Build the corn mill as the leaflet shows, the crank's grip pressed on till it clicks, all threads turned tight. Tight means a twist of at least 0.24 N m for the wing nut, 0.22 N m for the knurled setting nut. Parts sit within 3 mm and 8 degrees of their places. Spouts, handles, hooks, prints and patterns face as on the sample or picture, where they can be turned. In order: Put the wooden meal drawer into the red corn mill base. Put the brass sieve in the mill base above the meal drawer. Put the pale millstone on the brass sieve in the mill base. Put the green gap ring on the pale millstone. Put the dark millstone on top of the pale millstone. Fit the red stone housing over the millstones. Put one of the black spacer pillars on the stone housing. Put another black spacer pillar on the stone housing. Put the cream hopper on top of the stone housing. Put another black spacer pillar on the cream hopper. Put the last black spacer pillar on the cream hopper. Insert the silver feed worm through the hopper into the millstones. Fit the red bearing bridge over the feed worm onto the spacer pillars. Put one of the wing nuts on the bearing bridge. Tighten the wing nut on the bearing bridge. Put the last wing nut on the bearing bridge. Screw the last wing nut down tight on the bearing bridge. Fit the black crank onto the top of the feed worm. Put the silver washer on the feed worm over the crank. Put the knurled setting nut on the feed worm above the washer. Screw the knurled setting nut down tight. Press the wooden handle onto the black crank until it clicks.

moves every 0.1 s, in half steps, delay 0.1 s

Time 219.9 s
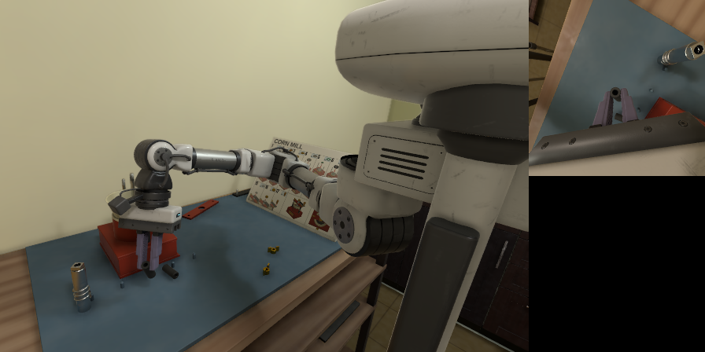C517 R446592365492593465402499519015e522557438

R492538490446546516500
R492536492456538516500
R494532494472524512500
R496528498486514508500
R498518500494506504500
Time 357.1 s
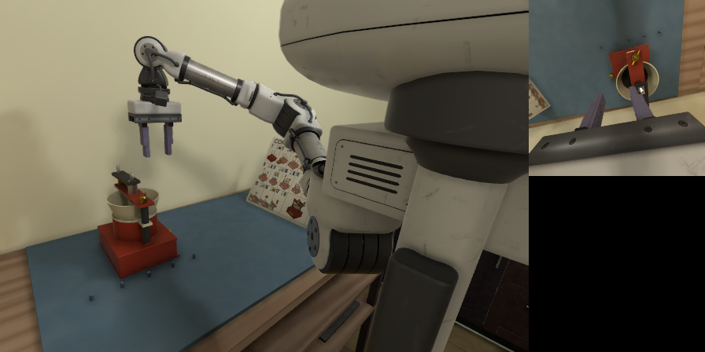C517 R441539412499600501427500432043e527513422

R550478492
R526490496
R510496498
hold
hold
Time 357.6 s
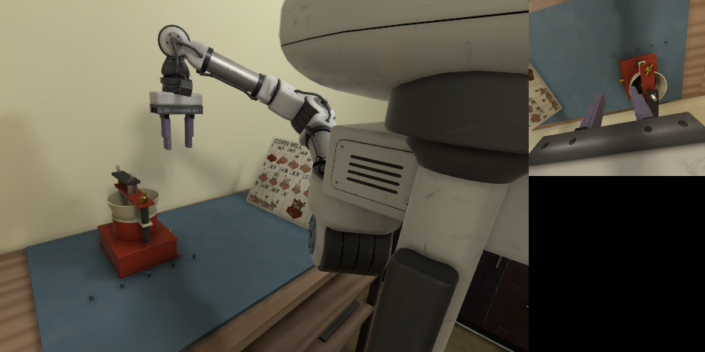C517 R450535411499600501427500432043e533512422

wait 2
B500497500
B500494500
B500490500
B500487500
B500484500
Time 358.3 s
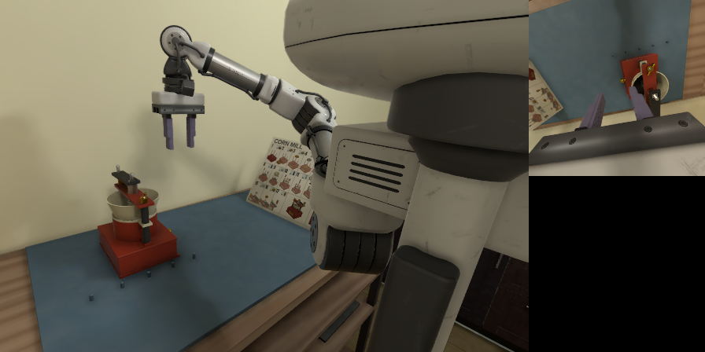C517 R452535413499600501427500432043e535512424

B499481501
B499478501
B499475501
B500473500
B500470500
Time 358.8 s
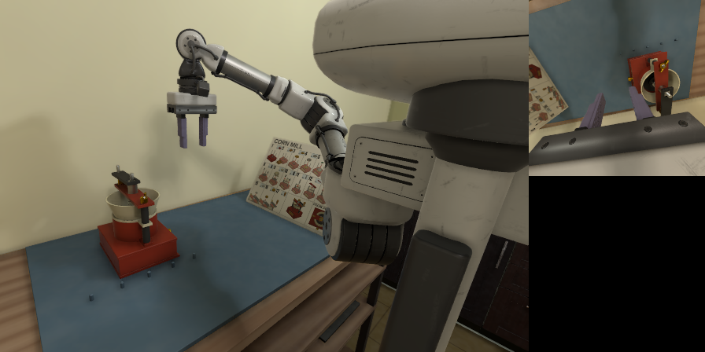C517 R459535420499600501427500432043e543512432

B500467500
B499464501
B499462501
B499460501
B500459501
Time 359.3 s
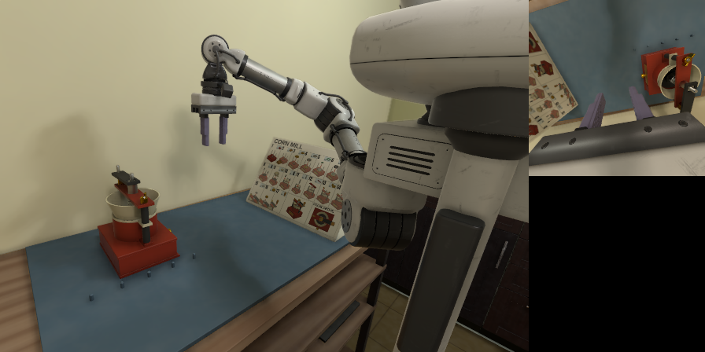C517 R472535432499600501427500432043e556512444

B499457501
B499456501
R500500500 B499454501
B500453501
B499452501
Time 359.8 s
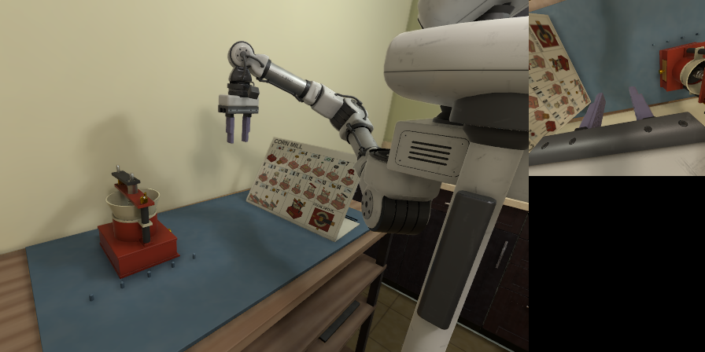C517 R487535447499600501427500431043e571512460

B499451501
B499451501
B499451501
B499451500
B499451501
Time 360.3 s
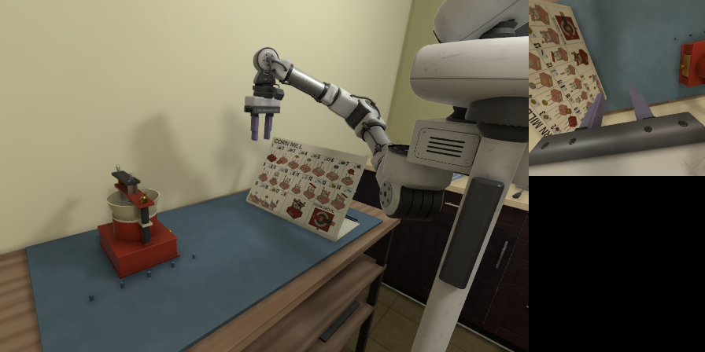C517 R504535464499600501427500431043e588512477

B499451501
B499452501
B499453500
B500455501
B500456501
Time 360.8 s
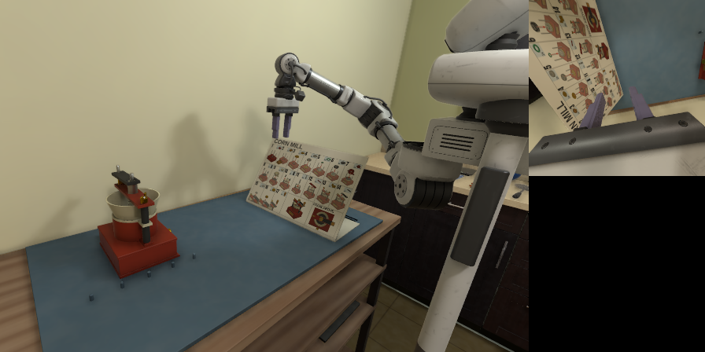C517 R521535481499600501428500431043e605512494

B499457501
B499459501
B499461501
B500463501
B499465500
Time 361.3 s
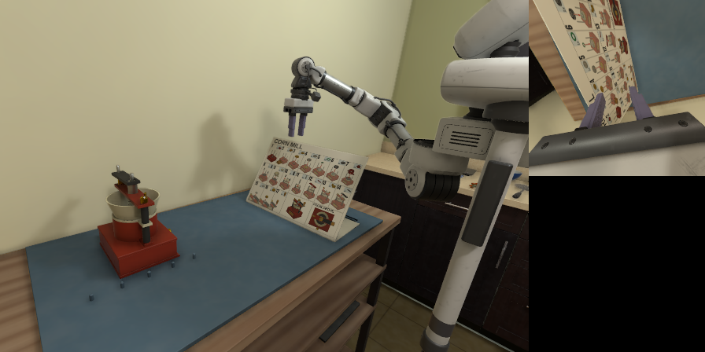C517 R535535496499600501428500431043e619512509

B499468500
B499471500
B500474501
B500476501
B500479501
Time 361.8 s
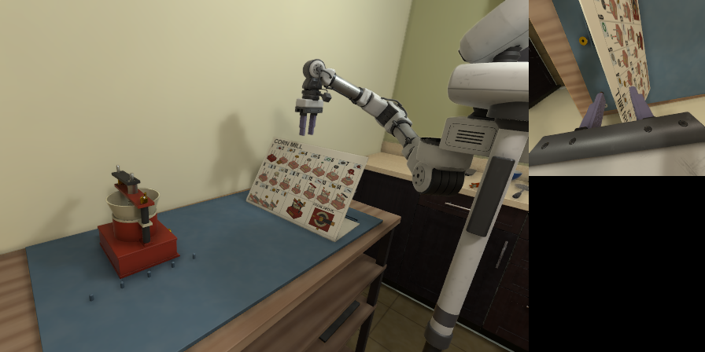C517 R545535506499600501428500431043e629512519

B500482500
B500485500
B500488500
B499492500
B500495500
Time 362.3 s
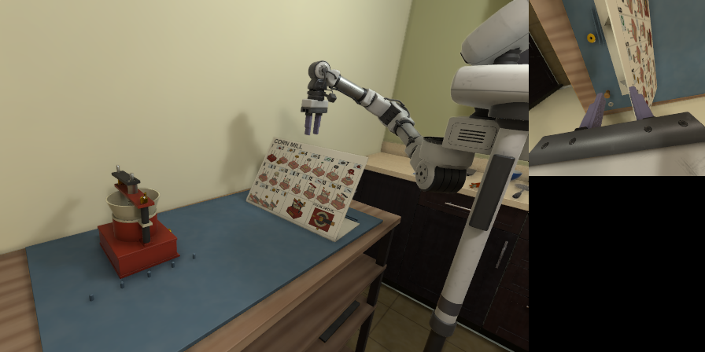C517 R551535512499600501428500431043e634512524

hold
hold
hold
hold
hold
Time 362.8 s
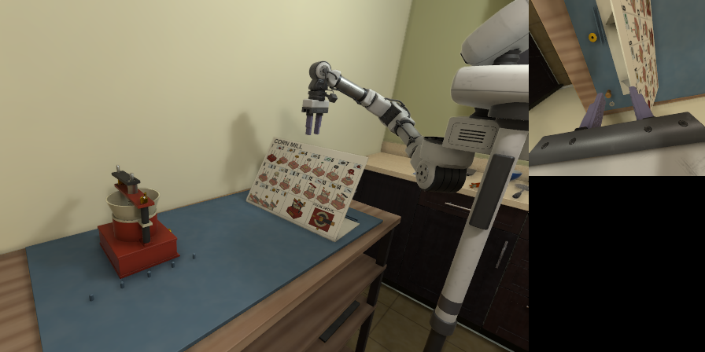C517 R551535512499600501428500431043e634512524

hold
R492500520500502500500
R482500540
R472502566500506500500
R464504584500508500500
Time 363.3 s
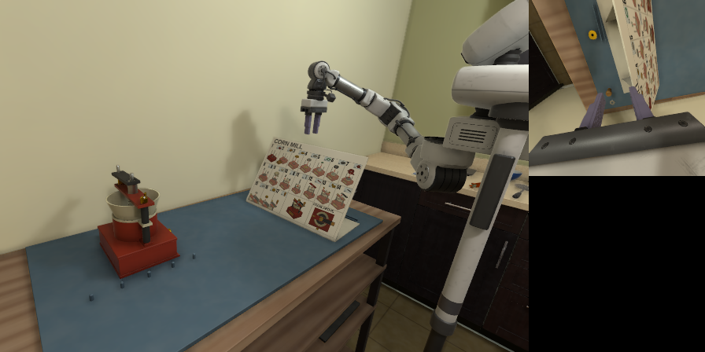C517 R549535518499600500427500431043e631513525

R456516604500512500500
R452532614500514500500
R454560610500516500500
R458584598502516502500
R466608578502516502500
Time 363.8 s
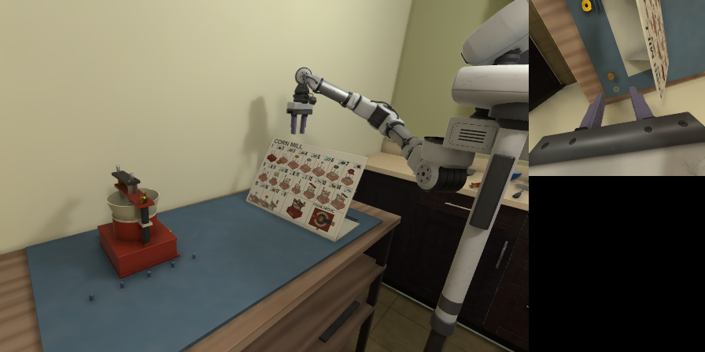C517 R538543543500600500420500440043e619519525

R474622562502518502500
R478630550502518500500
R480632546502516500500
R480632542500516500500
R482628542500514502500
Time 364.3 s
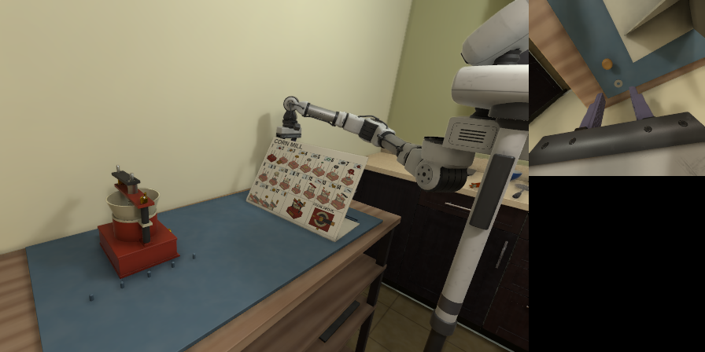C517 R532574558500600501412500452043e615534528

R484612536500512502500
R488594532502510502500
R490568522
R494546516502504500500
R496524508
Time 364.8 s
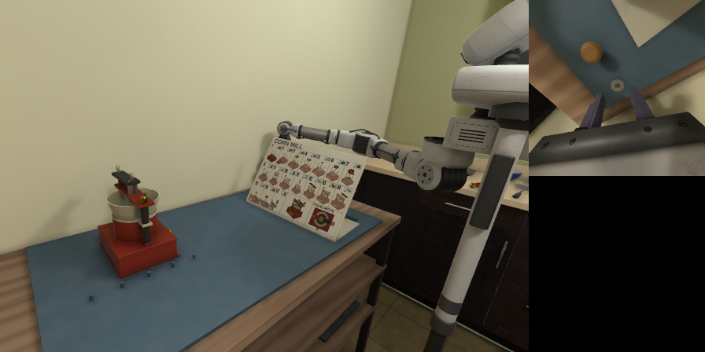C517 R528598566499600501408499460043e611545528

hold
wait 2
R500500500
R500502500
R500514500
R502528502
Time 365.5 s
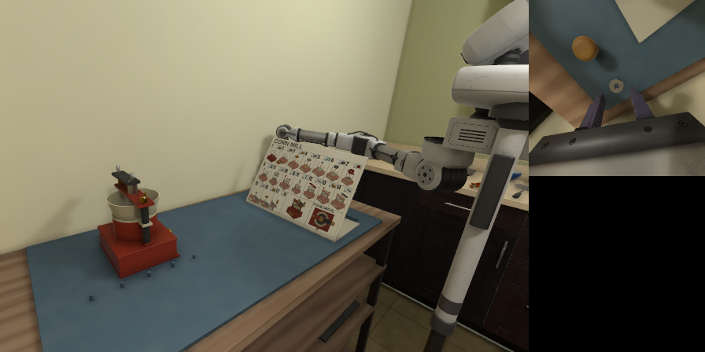C517 R528600567499600501408499461043e610546528

R502540502
R502544500
R500534500
R500522500
R500510500
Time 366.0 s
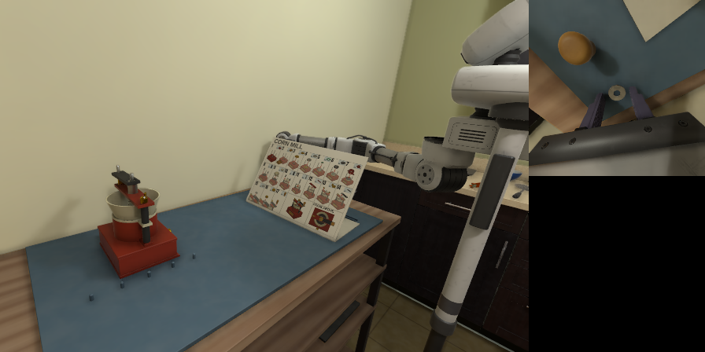C517 R528609567499600501408499461043e611550528

hold
hold
R500500500500500500460
R500500500500500500460
R500500500500500500460
R500500500500500500461
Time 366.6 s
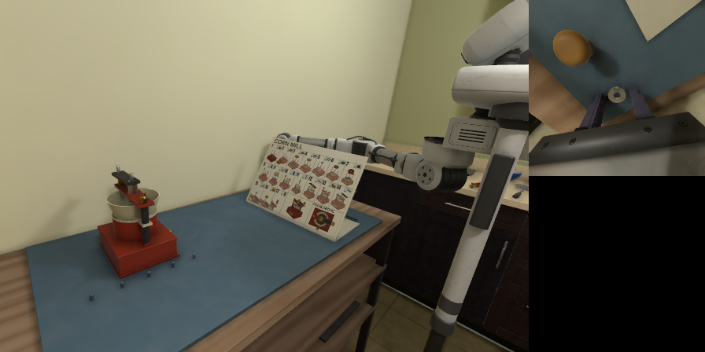C517 R528610567499600501408499461032e611551528

hold
hold
R500498500
R500490500
R500480500
R500472500
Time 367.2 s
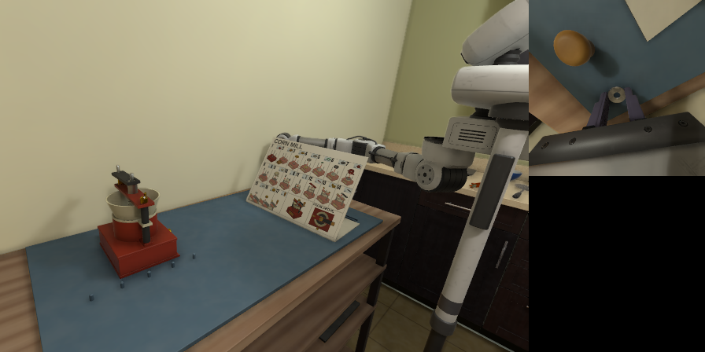C517 R528609567499600501408499461028e611550528

R500470500
R500478500
hold
R500498500
hold
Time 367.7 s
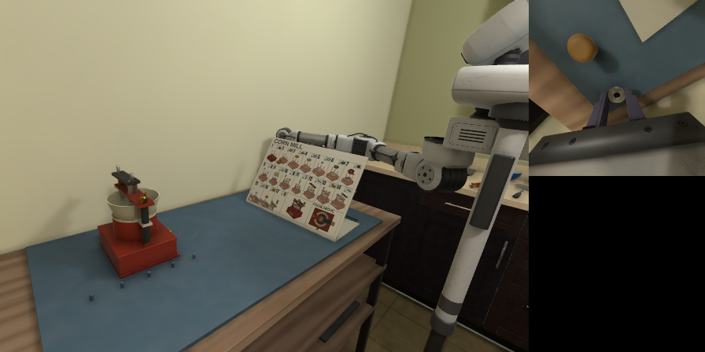C517 R528604567499600501408499461028e611547528

hold
R500480500
R500458500
R500432500
R500414500
R498392500
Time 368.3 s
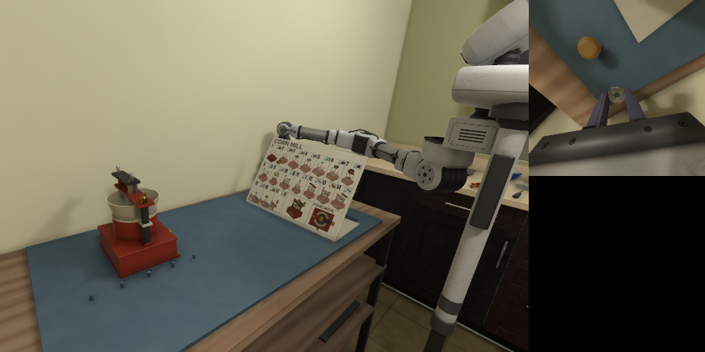C517 R528592567499600501408499461028e610541527

R500376500
R500370498
R500368500
R498370500
R500372500
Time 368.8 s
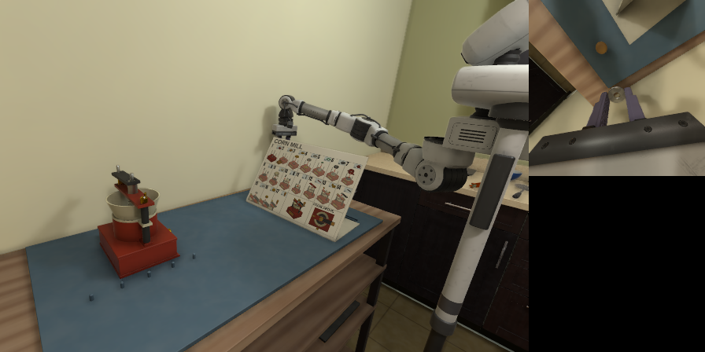C517 R528560567499600501408499461028e604525522

R502382498
R502392496
R506398486
R514394466
R524406450
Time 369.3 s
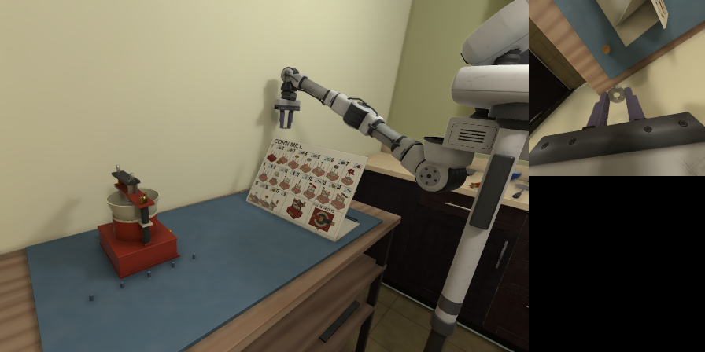C517 R530532564499600501408499461028e593511510

R528434438
R532464434
R532480428
R540488410e596480526
R548494390
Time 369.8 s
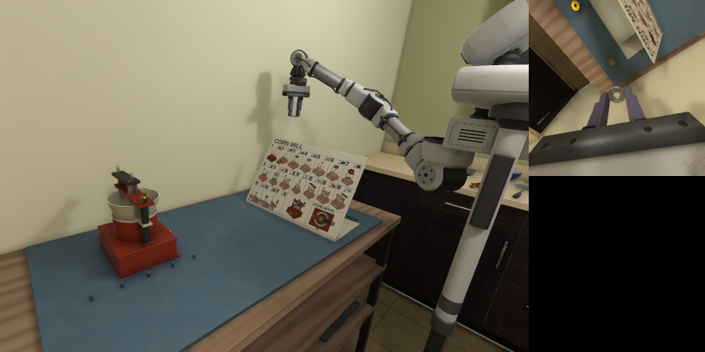C517 R538521546499600502408500461028e613504516

R550500376
R540502372
R522502370
R508502372
R492502388
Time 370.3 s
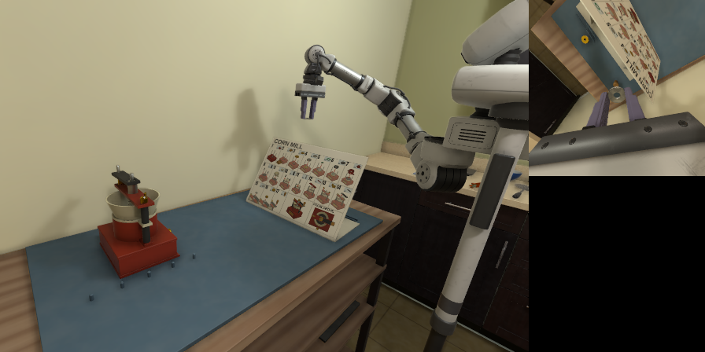C517 R546521514499600502408500461028e628501518

R482502410
R478502434
R482502454
R490500478
R496500492
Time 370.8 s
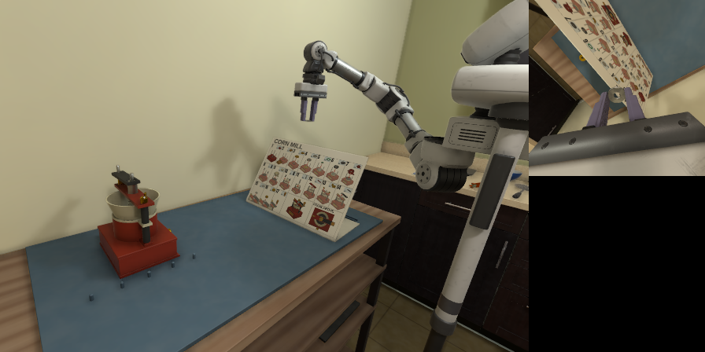C517 R542521499499600501408499461028e624499516

hold
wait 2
B500503500
B500507500
B500512500
B500516500
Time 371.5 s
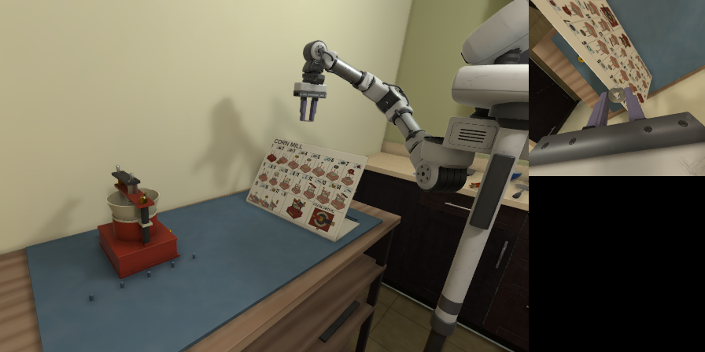C517 R541521498499600500408499461028e622499514

B500521500
B500525500
B501530500
B501533500
B501537500
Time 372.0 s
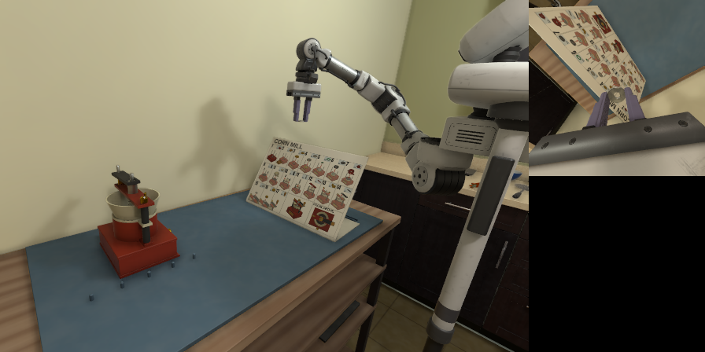C517 R533521489499600500408499461028e613499505

B500539500
B500542500
B500544500
B501545500
B501546500
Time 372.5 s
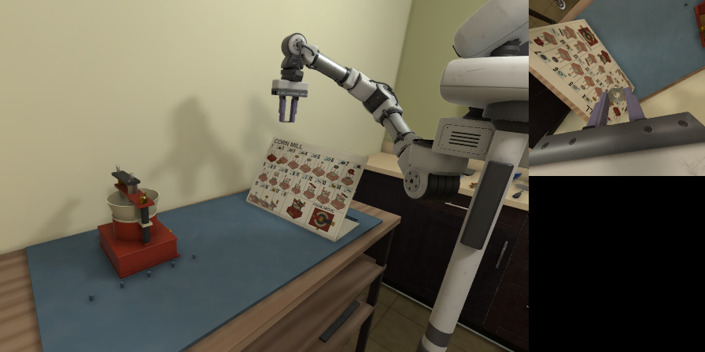C517 R518521474499600500408499461028e598499489

B501547500
B500547500
B500547500
B500546500
B501545500
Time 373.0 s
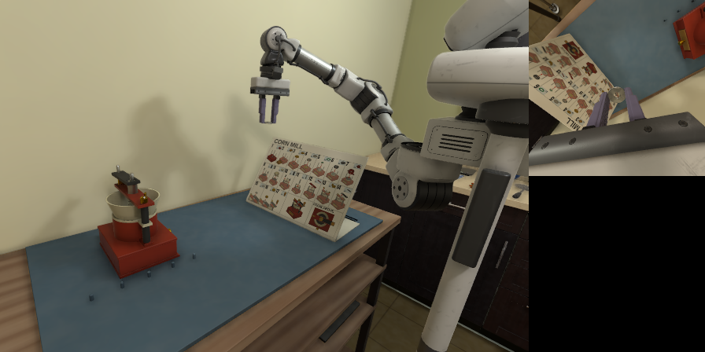C517 R502521457499600500408499461028e582499472

B501542500
B501540500
B500537500
B500534500
B500531500
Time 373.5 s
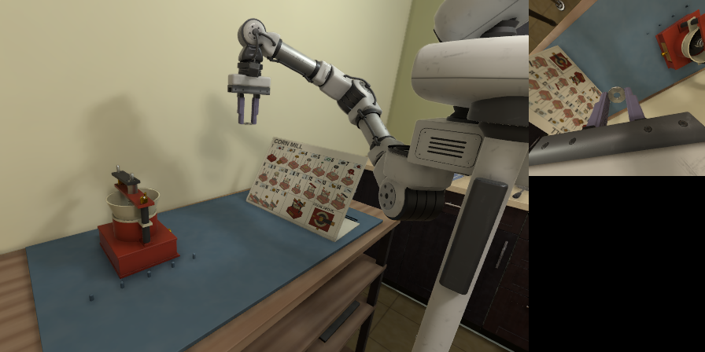C517 R488521442499600500408499461028e568499458

B501527500
B501523500
B500518500
B500513500
B500508500
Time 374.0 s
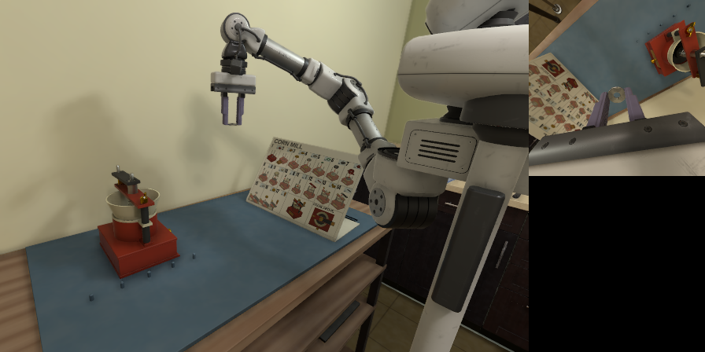C517 R479521434499600500408499461028e561499450

B500504500
hold
hold
R484506494
R462516486
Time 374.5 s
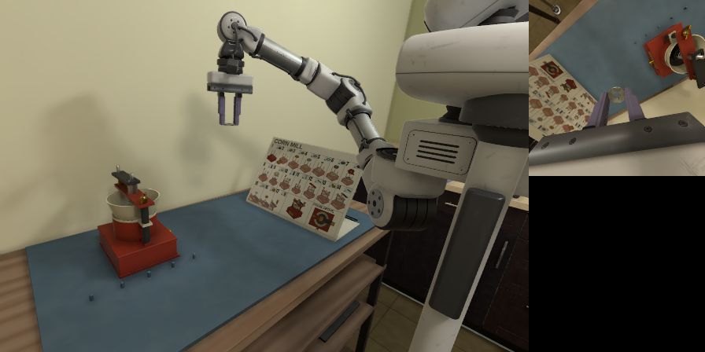C517 R478521433499600500408499461028e559499449

R436528476500498500500
R420534470500496500500
R402542464
R388548458502496502500
R380552454502494502500
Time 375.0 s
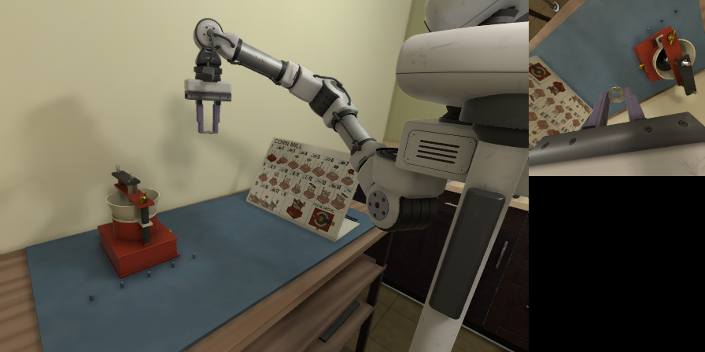C517 R459529426499600500409499459028e539502445

R378552454502494502500
R380552456500494502500
R384554458500494502500
R400554464
R420550470502498502500
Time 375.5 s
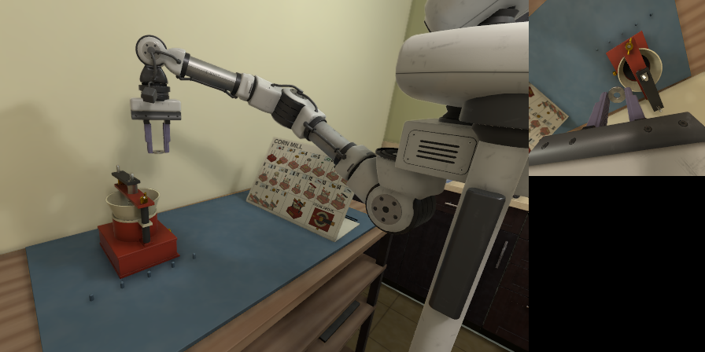C517 R430542414499600501411499455028e513511430

R448544482
R472534492
R490522498
R496508498
hold
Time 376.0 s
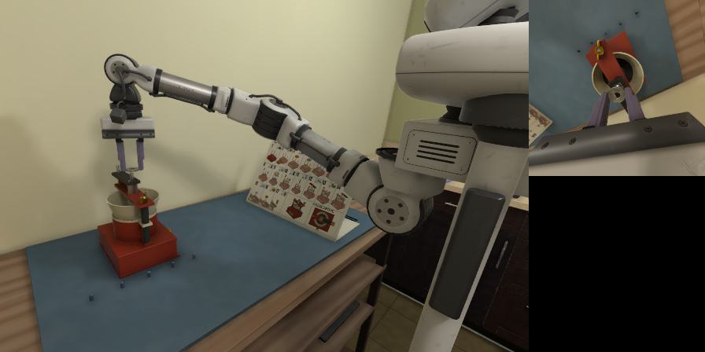C517 R420551411498600501411499454028e507515425

R500500500
hold
hold
R500502500
R500506500
R500510500
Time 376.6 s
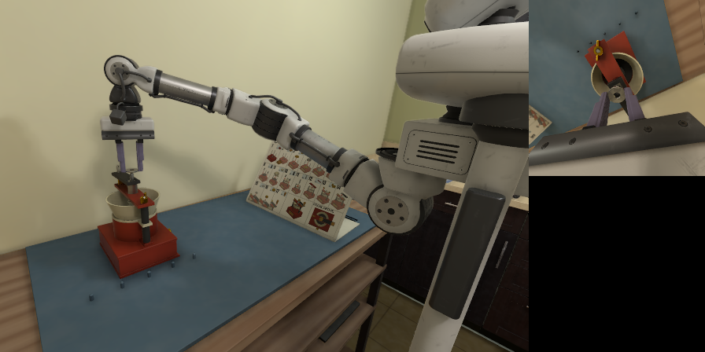C517 R420552411498600501411499454028e507516426

R500512500
R500510500
R500510500
R500512500
R500512500
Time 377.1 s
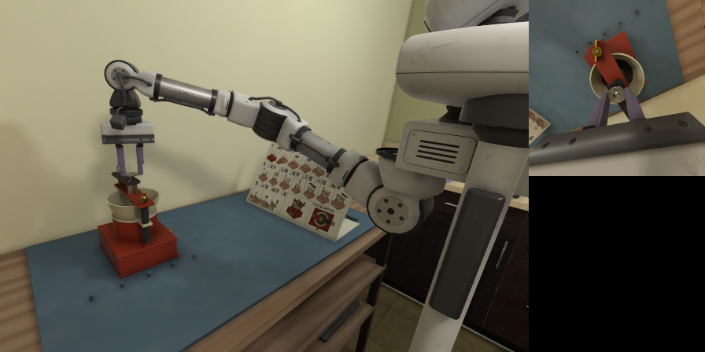C517 R420554411498600501411499454028e508517426

R500510500
R500510500
R500510500
R500512500
R500508500
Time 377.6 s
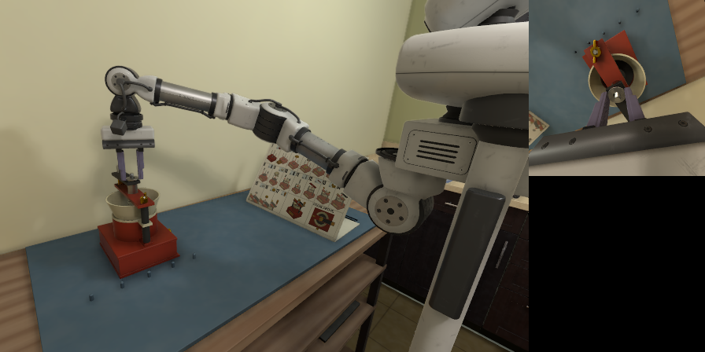C517 R420557411498600501411499454028e508518427

hold
R500504500
hold
hold
R500500500
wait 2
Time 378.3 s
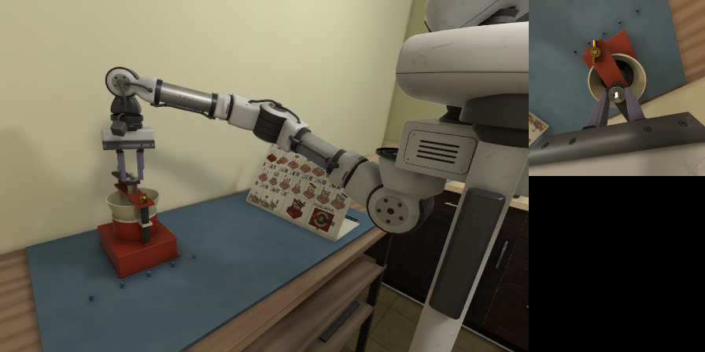C517 R420557411498600501411499454028e508518427

hold
R500500500
hold
hold
hold
R500500500500500500517
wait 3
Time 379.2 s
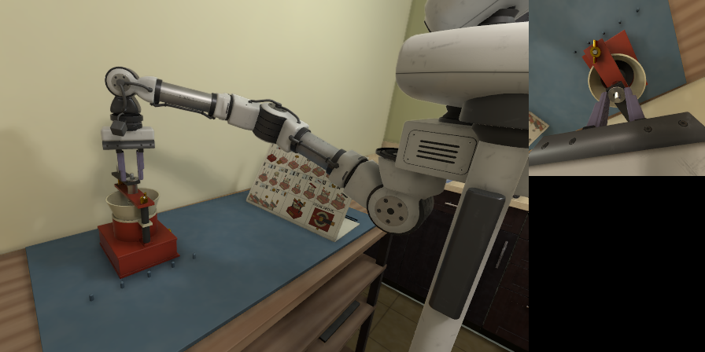C517 R420557411498600501411499454028e508518427

hold
hold
R502496502
R508482504
R520464510500502500500
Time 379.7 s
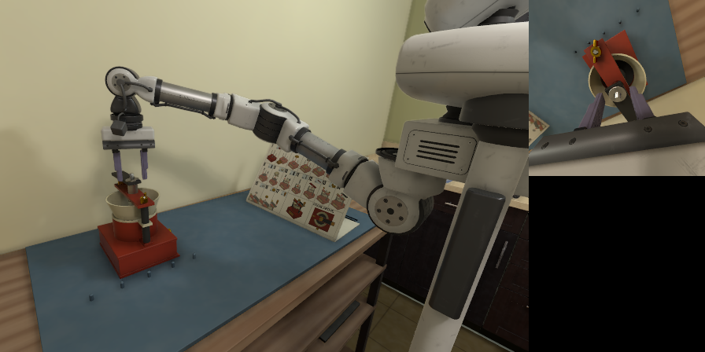C517 R421556411498600501411499454045e508517428

R542454522500514500500
R566454536500526500500
R592460550500538500500
R606466556500546500500
R612472560498552500500
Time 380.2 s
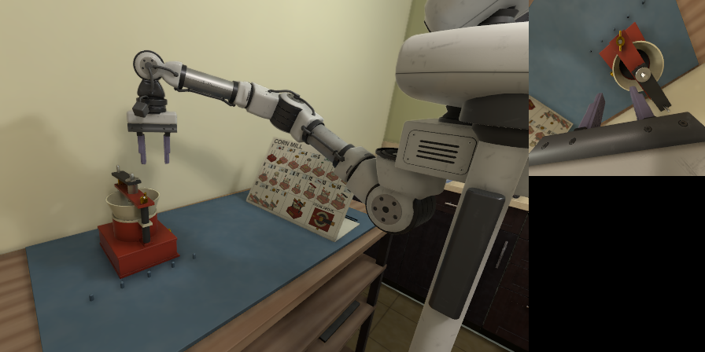C517 R438546421498600502403498477045e525509440

R612474560498556498500e606484558
R612476560498558498500e604494552
R610476558500560498500e606492542
R610478556500562498500e610482528
R610476552500564500500e610482520
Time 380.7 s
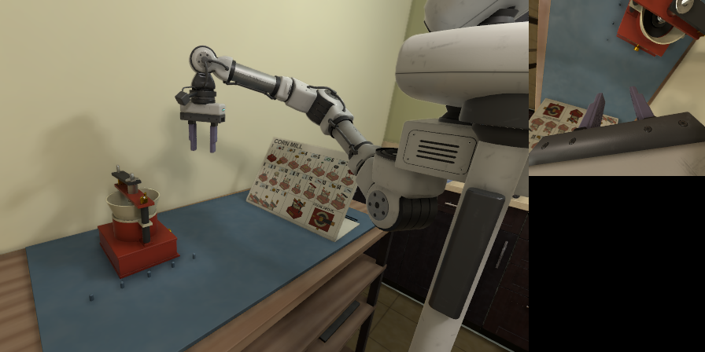C517 R466540435499600502404499527045e552505452

R610480546498566500500e606502522
R612480538498566500500e606504516
R614486528498566498500
R616488514500568498500
R616492498500568498500e616488482
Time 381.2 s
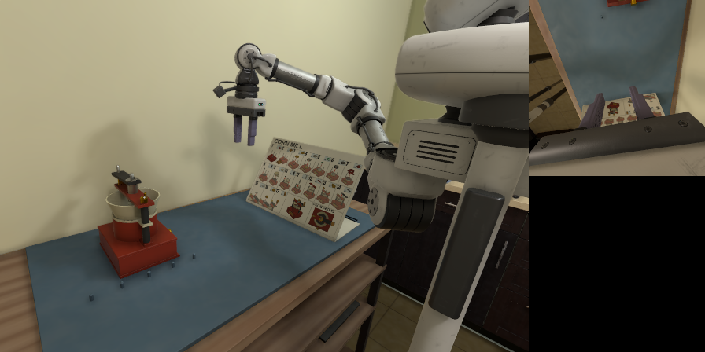C517 R494535444499600501434499575045e580504454

R616496492500568500500e608510488
R614500500498568500500e608516484
R612500514498570500500e608514474
R608500532498570498500e600522472
R602500546500570498500e588528474
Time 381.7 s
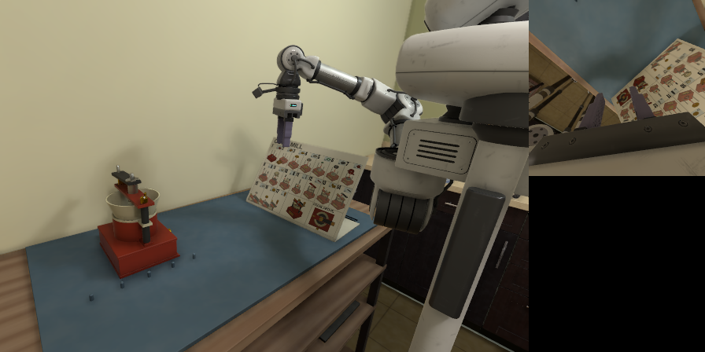C517 R523535446500600500488499599045e608507449

R594500562500570498500e578526472
R590500568500570500500e570522470
R586500572500570500500
R586500576500570500500
R584500576500568498500e546502464
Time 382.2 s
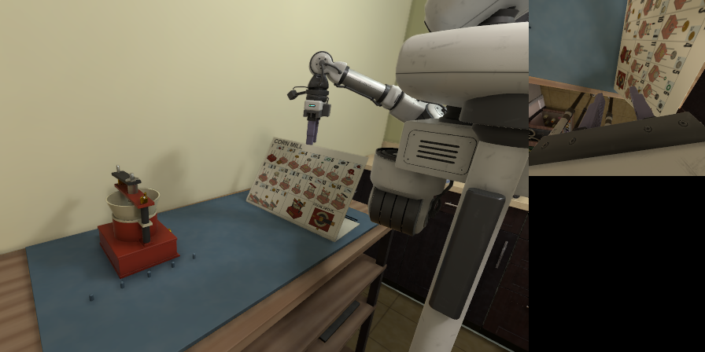C517 R545535464499600500547500588045e626511441

R586500576500568498500e538508472
R584500576500568500500e532506474
R586500578502568500500e528500474
R586500576502568498500
R586504576502568498500e516506488
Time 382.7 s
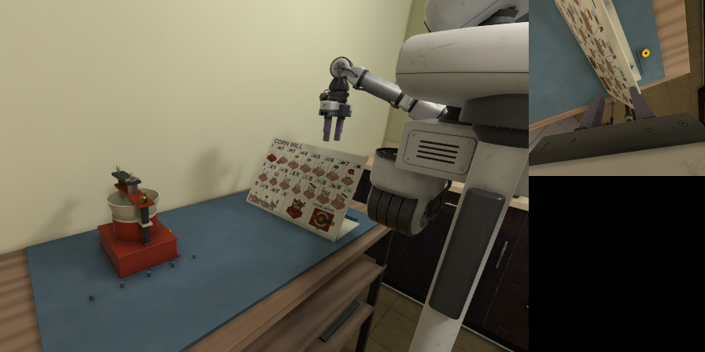C517 R567535483500600500589500546045e634512434

R584516576500566500500e514514494
R580534574500566500500e514518496
R570560564502566498500
R556586550502564498500
R534608530502562500500
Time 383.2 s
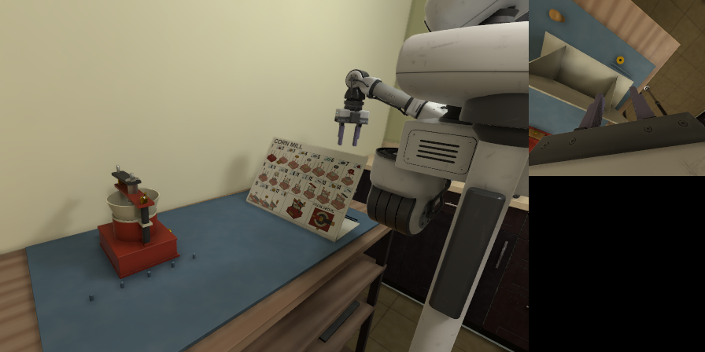C517 R585546500500600500599500489045e638517433

R516620516502560500500
R504624506500558500500
R500626502500556500500
R500628500500556500500
R500626498502552500500
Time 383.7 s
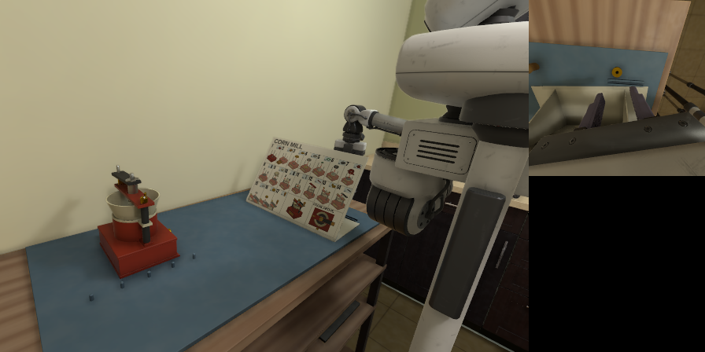C517 R588577503499600500581501442045e643529432

R500612498502542500500
R500592498500534500500
R500566500500524500500e504538504
R500544500500516500500e500526506
R500522500
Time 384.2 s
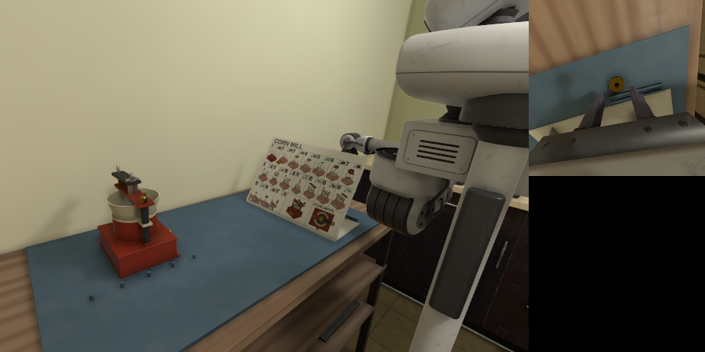C517 R588599503499600501563501422045e645538432

R500508500
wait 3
R500500500
hold
hold
R500514500
R502528500
